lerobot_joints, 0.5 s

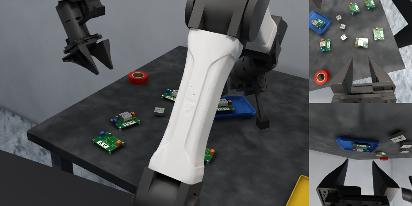R joints -7 31 100 6 59 -29, 578 -294 81, 65 44 -61, -56 83 0, 70. L joints 17 56 47 79 56 88, 482 32 125, -19 -53 -83, -94 33 1, 45. Camera -272 -418 520, 81 32 -49, 39 -92 4
{"right_j1.pos": -7.2, "right_j2.pos": 30.9, "right_j3.pos": 99.5, "right_j4.pos": 5.5, "right_j5.pos": 58.7, "right_j6.pos": -28.5, "right_grip.pos": 93, "left_j1.pos": 17.2, "left_j2.pos": 55.5, "left_j3.pos": 46.8, "left_j4.pos": 79.2, "left_j5.pos": 56.1, "left_j6.pos": 87.7, "left_grip.pos": 60}

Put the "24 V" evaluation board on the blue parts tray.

{"right_j1.pos": -8.3, "right_j2.pos": 28.0, "right_j3.pos": 101.2, "right_j4.pos": 7.4, "right_j5.pos": 58.0, "right_j6.pos": -29.3, "right_grip.pos": 93, "left_j1.pos": 17.2, "left_j2.pos": 55.5, "left_j3.pos": 46.8, "left_j4.pos": 79.2, "left_j5.pos": 56.0, "left_j6.pos": 87.7, "left_grip.pos": 60}
